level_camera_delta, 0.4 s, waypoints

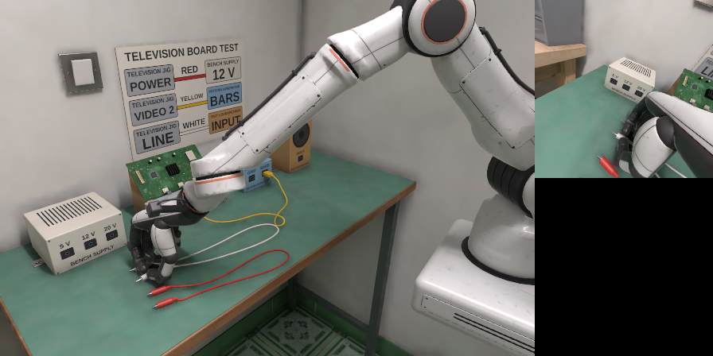R -246 505 624, -18 97 -19, -75 -1 66, 0, tips 24 52 155, 26 79 156, 9 61 98, -14 57 88, -30 57 79. Base. Camera 508, 0 41 91, 100 0 0

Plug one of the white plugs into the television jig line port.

R503506500499500499501t500505498i500497499m500500494r500501495l500501497 B500500500
